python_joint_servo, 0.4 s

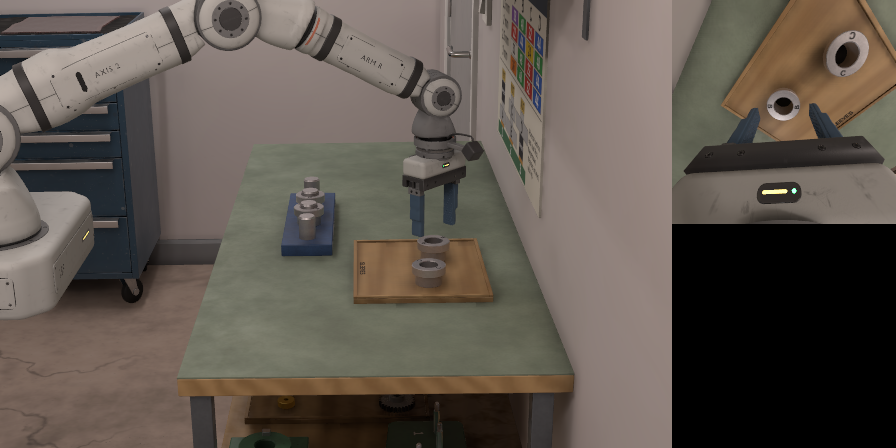R joints -17 63 57 0 61 61, 743 207 74, 0 0 -100, -69 -72 0, 72. Torso joints 589. Base. Camera 623 -1590 703, -2 94 -33, 100 2 -2
arm.servo_j([-0.296, 1.099, 0.988, -0.002, 1.058, 1.061])
arm.gripper.move(0.072)
torso.move(0.589)
base.move(0.000, 0.000, 0.000)

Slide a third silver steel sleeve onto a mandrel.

arm.servo_j([-0.297, 1.152, 0.976, -0.003, 1.019, 1.063])
arm.gripper.move(0.032)
